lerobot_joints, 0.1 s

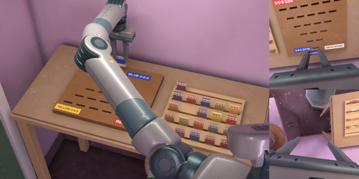R joints 103 11 -85 70 -81 102 -120, 681 -21 241, 0 0 -100, 0 100 0, 128. L joints -41 112 20 61 117 -79 -4, 511 776 123, -1 -1 -100, -29 96 -1, 37. Torso joints 635. Base. Camera -500 -86 1316, 54 43 -72, 59 -81 -3
{"right_j1.pos": 103.0, "right_j2.pos": 11.4, "right_j3.pos": -84.6, "right_j4.pos": 70.0, "right_j5.pos": -80.7, "right_j6.pos": 101.6, "right_j7.pos": -119.8, "right_grip.pos": 100, "left_j1.pos": -41.3, "left_j2.pos": 112.1, "left_j3.pos": 19.7, "left_j4.pos": 60.7, "left_j5.pos": 116.9, "left_j6.pos": -78.9, "left_j7.pos": -3.9, "left_grip.pos": 29, "t1.pos": 634.7, "forward.pos": 0.0, "left.pos": 0.0, "turn_left.pos": 0.0}

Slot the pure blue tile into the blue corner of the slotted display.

{"right_j1.pos": 103.0, "right_j2.pos": 11.4, "right_j3.pos": -84.6, "right_j4.pos": 70.1, "right_j5.pos": -80.6, "right_j6.pos": 101.7, "right_j7.pos": -119.8, "right_grip.pos": 100, "left_j1.pos": -45.7, "left_j2.pos": 111.9, "left_j3.pos": 20.5, "left_j4.pos": 59.2, "left_j5.pos": 117.5, "left_j6.pos": -75.5, "left_j7.pos": -5.3, "left_grip.pos": 22, "t1.pos": 634.7, "forward.pos": 0.0, "left.pos": 0.0, "turn_left.pos": 0.0}
